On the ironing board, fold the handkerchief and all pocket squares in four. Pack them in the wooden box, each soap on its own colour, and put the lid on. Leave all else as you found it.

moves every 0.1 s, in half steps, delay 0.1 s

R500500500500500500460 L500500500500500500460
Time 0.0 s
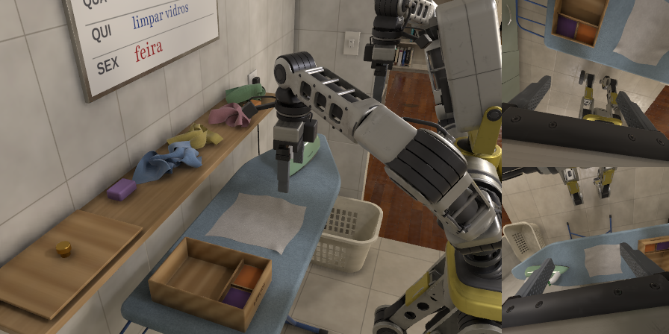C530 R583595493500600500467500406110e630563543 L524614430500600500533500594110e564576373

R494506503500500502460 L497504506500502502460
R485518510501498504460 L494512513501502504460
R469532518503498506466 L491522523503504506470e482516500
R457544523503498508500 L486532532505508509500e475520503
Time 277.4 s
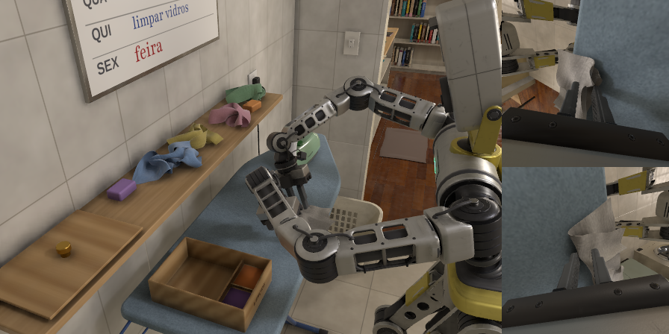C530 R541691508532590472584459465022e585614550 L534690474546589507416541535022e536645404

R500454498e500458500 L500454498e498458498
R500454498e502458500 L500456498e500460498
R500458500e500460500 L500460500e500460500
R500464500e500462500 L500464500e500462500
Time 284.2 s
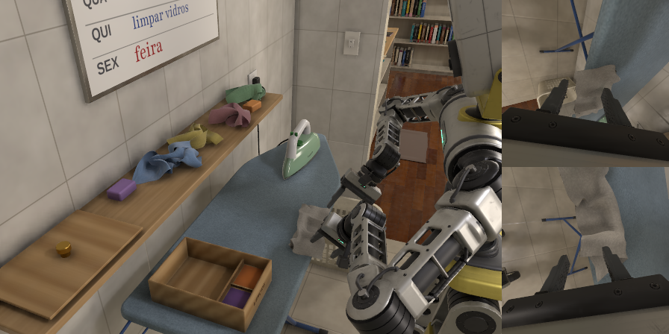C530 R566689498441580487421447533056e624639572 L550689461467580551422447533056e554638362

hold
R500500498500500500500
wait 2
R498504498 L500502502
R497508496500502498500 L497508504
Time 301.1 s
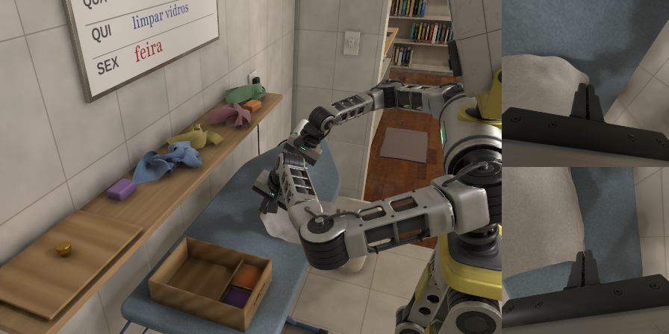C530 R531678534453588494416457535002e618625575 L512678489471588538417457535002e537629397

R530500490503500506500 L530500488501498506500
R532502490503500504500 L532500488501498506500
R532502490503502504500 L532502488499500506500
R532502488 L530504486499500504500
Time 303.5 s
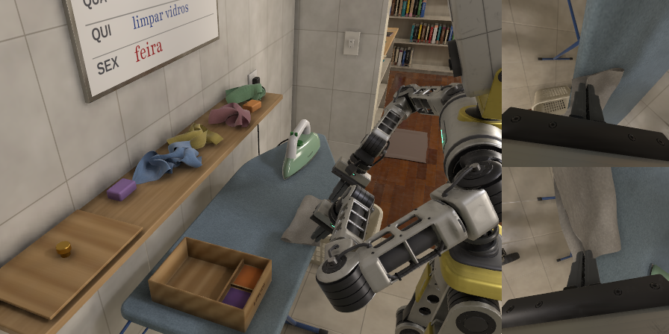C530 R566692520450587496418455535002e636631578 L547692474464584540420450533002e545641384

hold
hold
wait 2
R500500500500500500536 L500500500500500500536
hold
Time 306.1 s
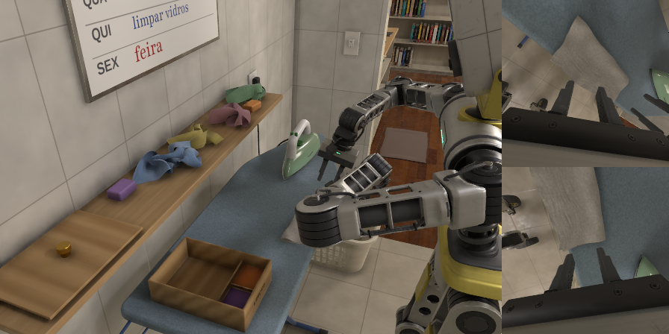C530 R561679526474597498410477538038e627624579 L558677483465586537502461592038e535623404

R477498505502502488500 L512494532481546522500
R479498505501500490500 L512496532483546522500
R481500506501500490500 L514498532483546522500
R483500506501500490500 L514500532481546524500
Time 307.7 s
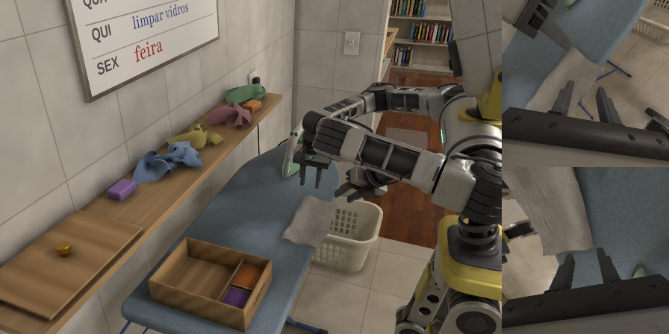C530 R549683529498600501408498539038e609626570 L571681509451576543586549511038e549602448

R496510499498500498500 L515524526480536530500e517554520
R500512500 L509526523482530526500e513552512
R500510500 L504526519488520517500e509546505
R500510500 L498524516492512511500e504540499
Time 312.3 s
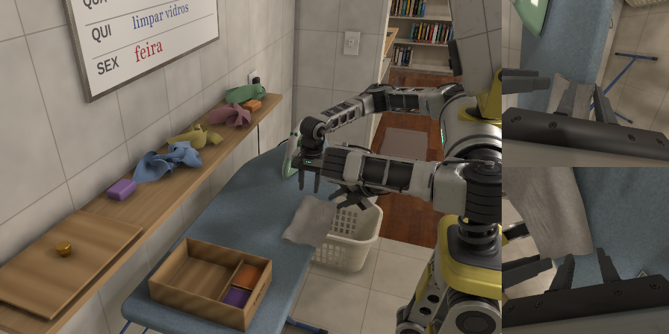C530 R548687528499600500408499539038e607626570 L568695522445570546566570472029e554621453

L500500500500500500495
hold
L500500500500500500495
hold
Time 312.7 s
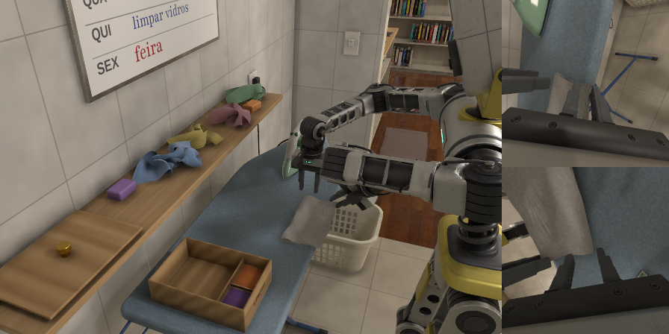C530 R548687528499600500408499539038e607626570 L568695522445570546566570472019e554621453

L500500500500500500496
hold
L500500500500500500497
hold
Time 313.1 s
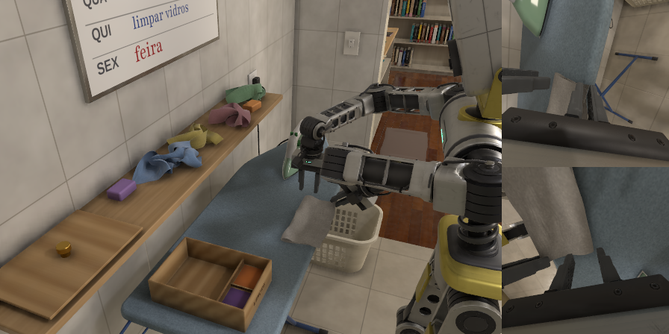C530 R548687528499600500408499539038e607626570 L568695522445570546566570472010e554621453

L500500500500500500497
hold
hold
R500504500
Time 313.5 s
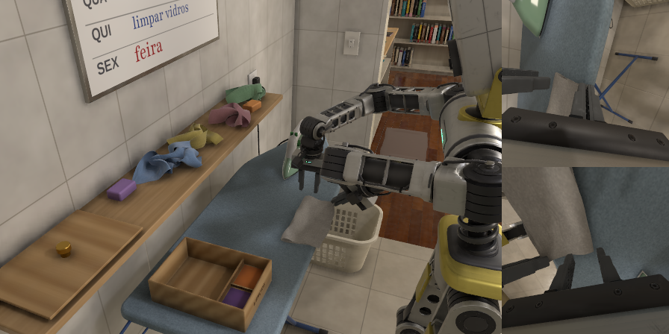C530 R548687528499600500408499539038e607626570 L568695522445570546566570472002e554621453

R500510500
R500518500 L500500500500500500505
R498524498500500498500
R498524498
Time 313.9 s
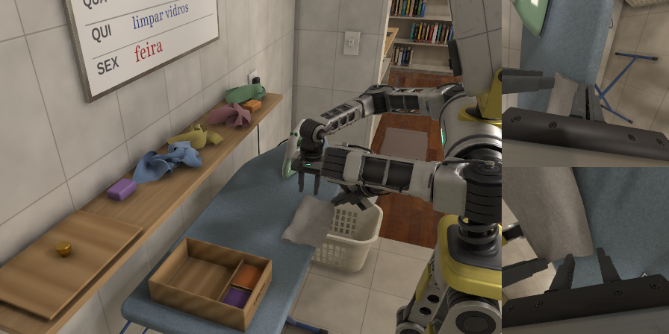C530 R548690529500600500408499539038e608627569 L568695522445570546566570472002e554621453

R498522500
R500520502
R500514500
R500506500
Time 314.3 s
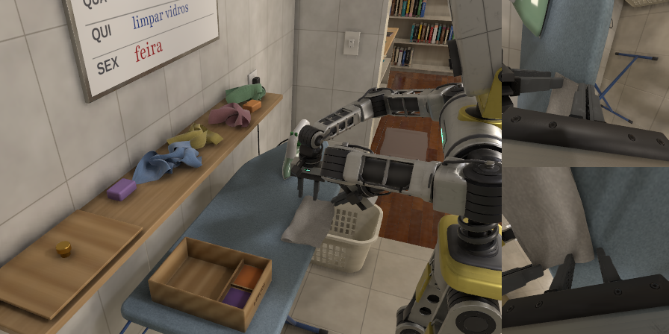C530 R548695528500600500408500539038e607629568 L568695522445570546566570472002e554621453

R500502500
hold
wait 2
R500502500
R500504500
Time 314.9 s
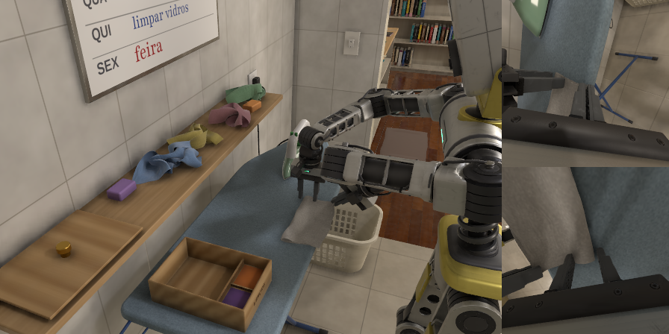C530 R548695528500600500408500539038e607630568 L568695522445570546566570472002e554621453

R500504500
R500504500
R500506500
R500506500
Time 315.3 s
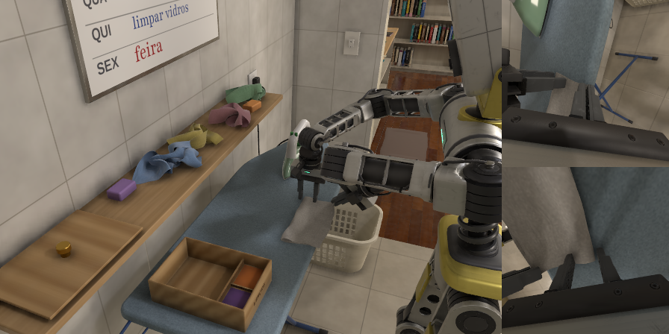C530 R548696528500600500408500539038e607630568 L568695522445570546566570472002e554621453

R500506500
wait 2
R500506500498500498497
R502506498497500496500
R502504498497500494497
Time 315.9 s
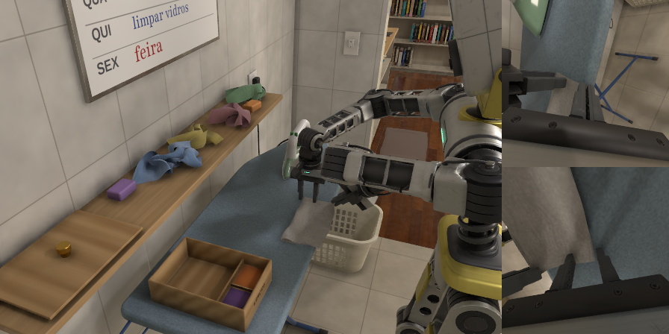C530 R548697528501600500408501539035e607630568 L568695522445570546566570472002e554621453

R502504498497500492500
R502504498497500494497
R504504499
R506504497500500498497
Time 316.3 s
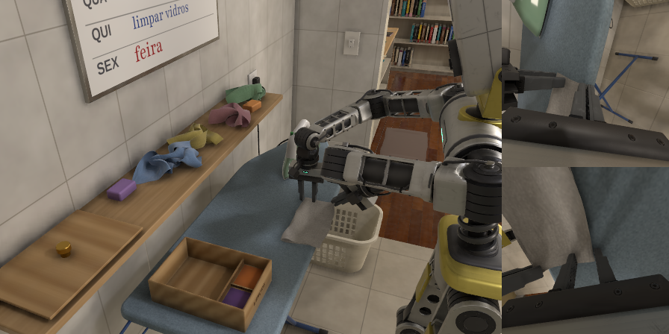C530 R548697528506600497408507539030e606630567 L568695522445570546566570472002e554621453

R508504497
R508504497500500498497
hold
R506504499498500498497
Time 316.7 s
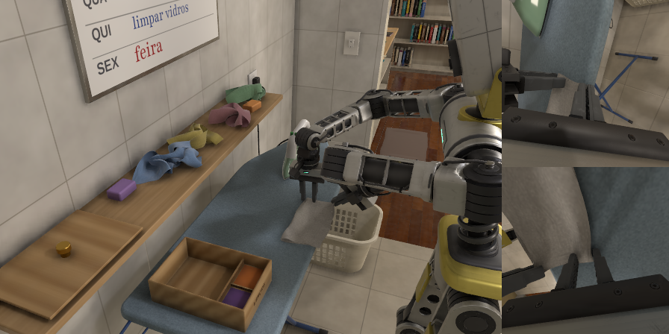C530 R549697528506600498408507539026e606630567 L568695522445570546566570472002e554621453

R508504497
R508504497500500500497
hold
R506506499500500498497
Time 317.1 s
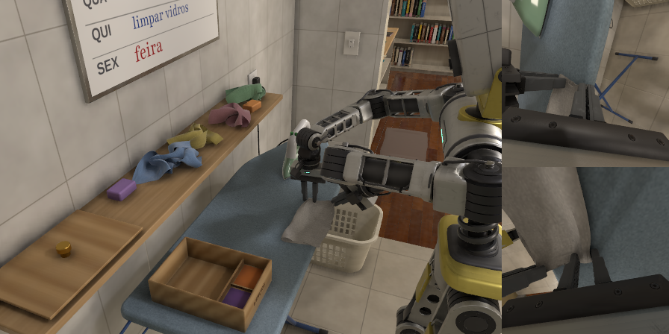C530 R550697527506600497408507539021e606630567 L568695522445570546566570472002e554621453

R506506499
R508506497500500498497
hold
R506504499500498498497
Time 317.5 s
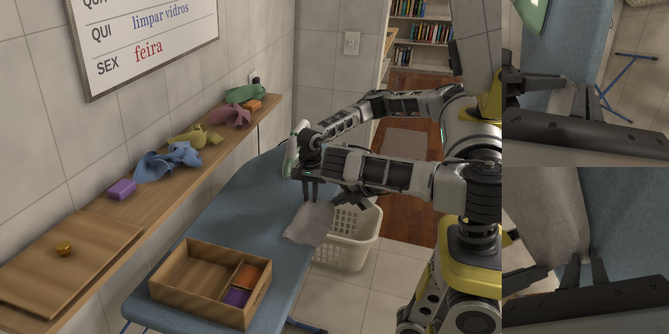C530 R550697527506600497408507539018e607630568 L568695522445570546566570472002e554621453

R506506499
R504506501500500498497
hold
hold
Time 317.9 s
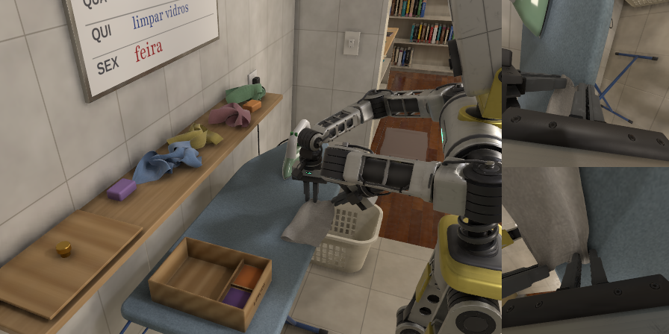C530 R551697527507600497408507539015e607630568 L568695522445570546566570472002e554621453

hold
R504506501500500500497
hold
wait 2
R502506500500500500496
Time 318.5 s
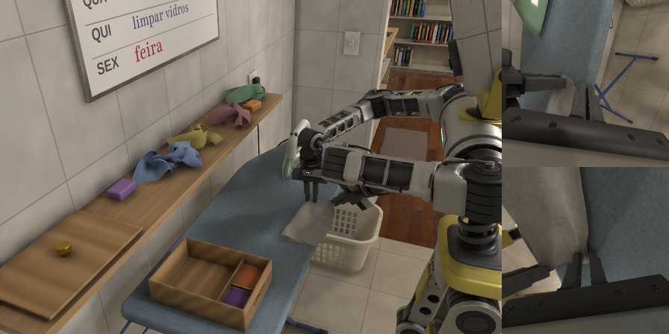C530 R551697527506600497408507539014e607630568 L568695522445570546566570472002e554621453

R502504500500500500505
R502504500498500498505
hold
R502504500500498500505
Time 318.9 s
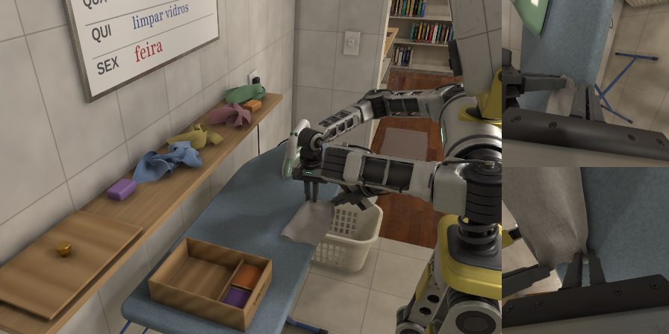C530 R551696527507600497408507539012e607630568 L568695522445570546566570472002e554621453

hold
R502504500500500500500
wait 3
R502502500 L502500502
R504498501 L504498503
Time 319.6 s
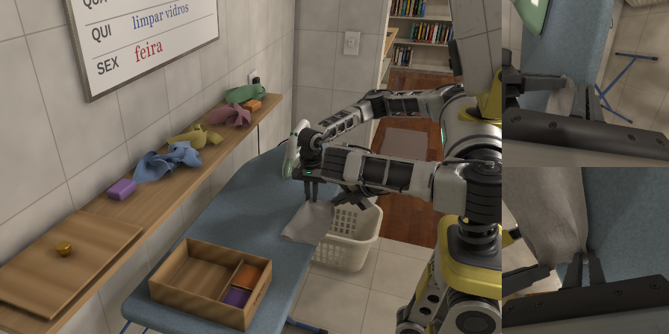C530 R551696527507600497408507539012e607630568 L568695522445570546566570472002e554621453

R504492503500498500500 L505494505502498498500
R501488504500496500505 L507492507
R499486504500496500505 L507492507500498498500
R500486502 L505494507500498498500
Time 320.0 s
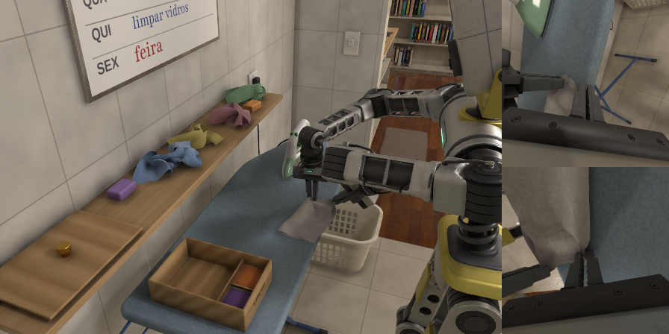C530 R552695527507600497407507537007e607630568 L569694523445570546567569474002e555621453

R500488502500498500505 L503496504502498498500
R500492502 L504496503
R498496502500500500505
hold
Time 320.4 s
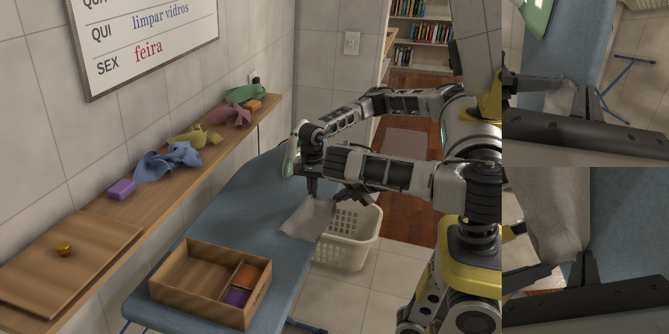C530 R552693528507600497407508536002e607629569 L570693524445570546568569475002e555621454

hold
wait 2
R500500498500498502500
R499502496500496502500 L502500500500498498500
R499502494502496502500 L504502501
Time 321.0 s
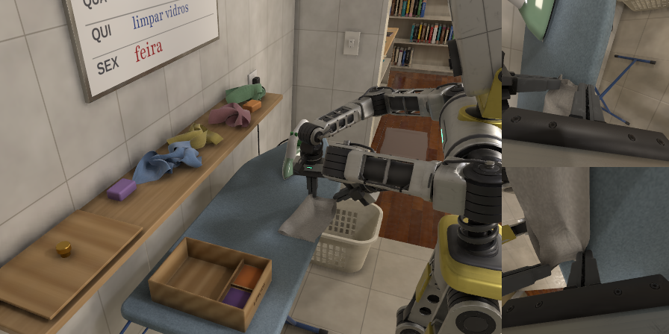C530 R552692528507600497407508535002e607628569 L570693524445570546568569475002e555620454

R497504490500494502500 L502502500500498498500
R497504490500494502500 L502502500502498498500
R497504490500494502500 L502502500502496498500
R497502490500494502500
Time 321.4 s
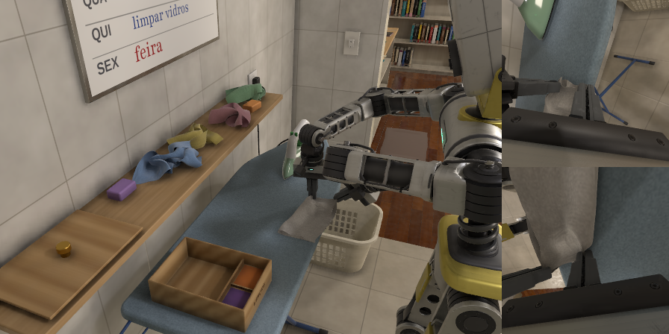C530 R551693526506600498405507531002e607629568 L571693525445570546569569477002e556621454

hold
R499500496 L504500501500500498500
hold
hold
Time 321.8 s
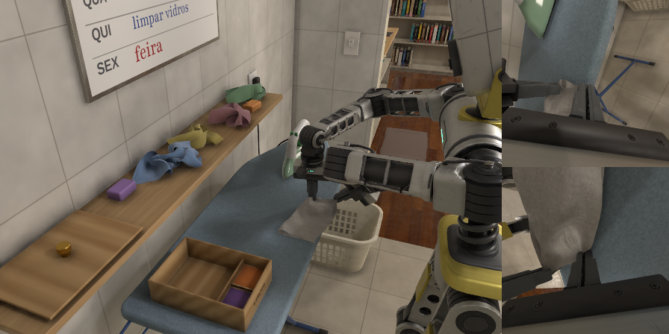C530 R551693524506600498404506529002e606629568 L571693525445570545569569478002e556621454

hold
R499500504 L503500504500502498500
R503500508 L507500509501502496500
R506500513500500500500 L510500513503502492500
R508500519 L512502518503504492500
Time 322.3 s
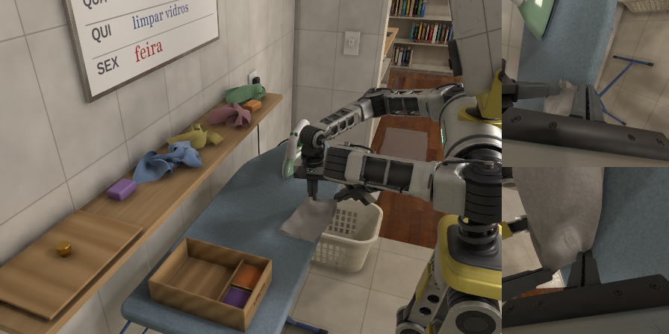C530 R552693525506600498404506529002e607629568 L571693525446571545570568478002e556621454

R509500521498500500500 L513502522503506490500
R511502524498500498500 L515500524503506490500
R511502524 L515500524503506490500
R509500523 L515502524503506490500
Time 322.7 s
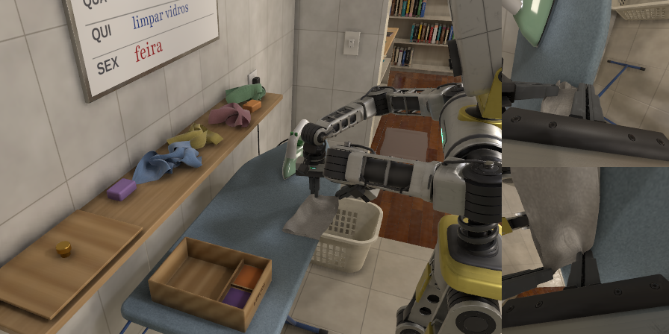C530 R554693529507600497404507528002e610628570 L573694529451573548573564477002e556622455

R509500523 L513502524503506490500
R509500521498500500500 L513500522501504490500
R506500517 L512500516501504492500
R502500512 L509502511501504494500
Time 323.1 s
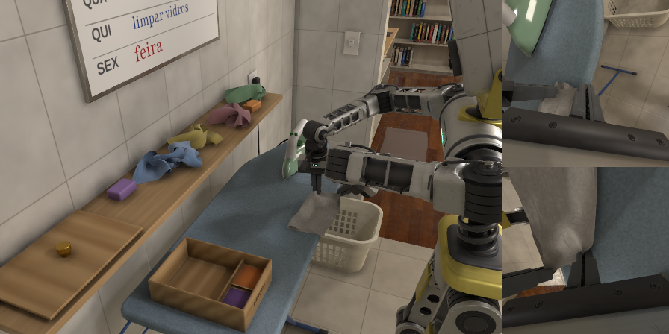C530 R556693534508600497404508528002e613628572 L576694534458575551576560476002e557622455

R501500506 L505502507
hold
hold
hold
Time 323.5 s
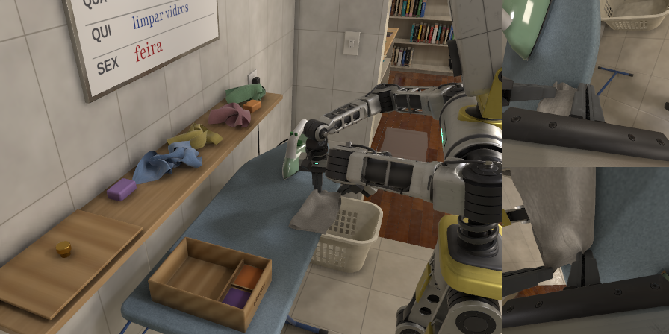C530 R557693536508600496404509528002e615627573 L576694536460576552577558475002e558622456

R498496500500508500500 L502496500504496497500
R496492497502514500500 L500492498507490495500
R495488495502522500500 L499488494509484491500
R493482493502530500500 L499486492511478489500e493514489
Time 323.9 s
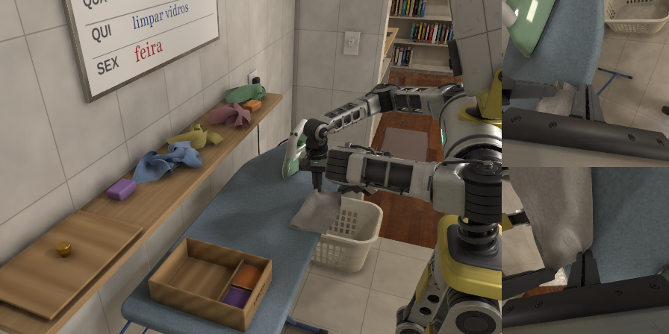C530 R557693535508600497407509535002e614627573 L576693535459575552580557481002e557623455

R493480491502534500500 L499484492514474488500
R493478489504536501500 L499482490516472486500
R491478489504538501500 L500480488516472486500
R489478489504538501500 L498480488516472486500
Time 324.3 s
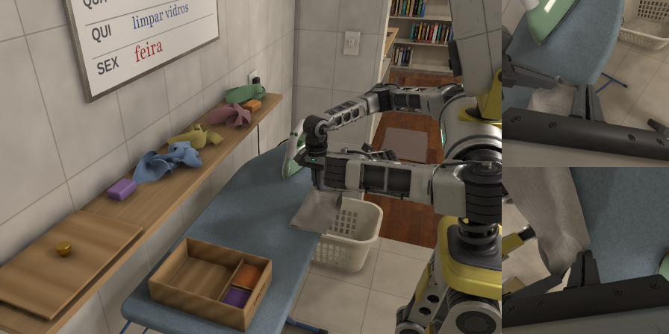C530 R556689534508600497416509554002e613627573 L575689534456573552586552500003e556625453

R489478489502538500500 L500482486516472484500
R490478487502540500500 L498484484516470484500
R490480485504540501500 L498482484518470486505
R488480484504538501500 L498482484518472486500
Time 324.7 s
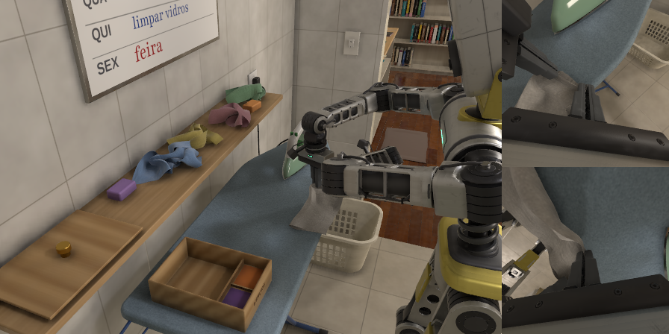C530 R555685531509600497438508578002e611626572 L573685530451572550587540527003e554627450

R488478484502538502500 L498484482518472484500e494522483
R490480483502538500500 L496484481518472486505
R488482482504538501500 L494484481520472486500
R488482482504540501500 L495484479520472486500
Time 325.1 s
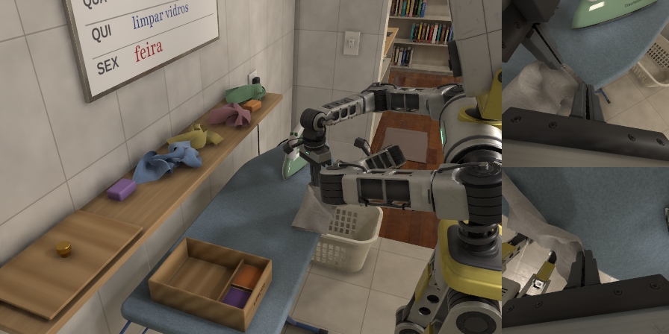C530 R554681527509600497461507592002e609626570 L572681526448570549582527550002e553631447

R486482482504540503500 L495484479520472486500e494506487
R486482482504538503500 L497486477520472486500e491492491
R486482480502538500500 L497486477520474486500e489484492
R486484480502540500500 L495488477520474486500e489486492
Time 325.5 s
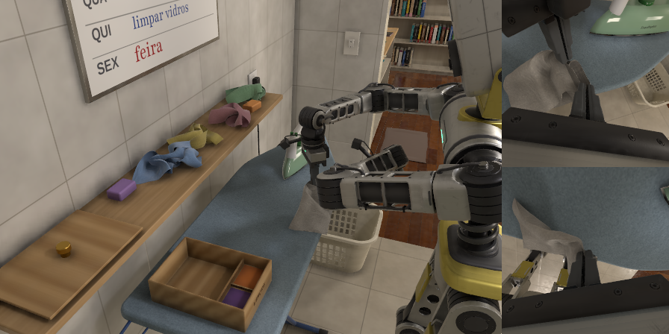C530 R552677524509600497489504599002e605626568 L569678522444567548572511569002e551632444

R485484480504540503500 L495490475522472487500e489486492
R485486480504538503500 L497490475522472487500e489484492
R486486480504538503500 L497488475522474487500e489482492
R486486480504540501500 L495490475522474487500e489482492
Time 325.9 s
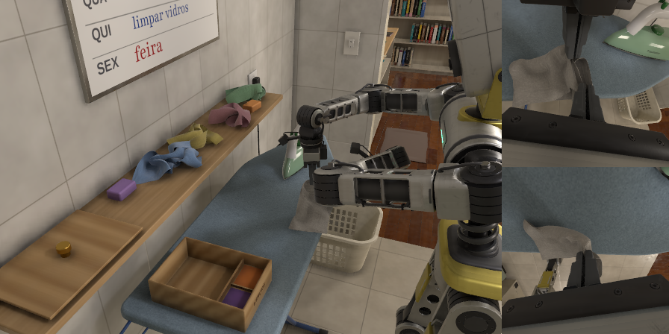C530 R550675519509600497517502599002e602625566 L567675517440565547556493582002e549628443

R486488480504536501500 L495492475520476486500e491484493
R486490482504532503500 L495494477518478488500e491484493
R488492486502526502500 L498496482515484490500e495488495
R491494493502520502500 L500498488511488493500e496492497
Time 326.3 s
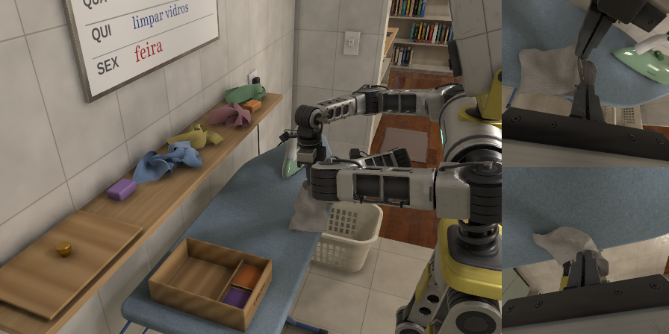C530 R548673515509600497540499591002e598625563 L565673512437563545540477589002e547624441

R493496495 Le498494500
R494496497500504502500 L504500497
L506500499500500498500
R496498501
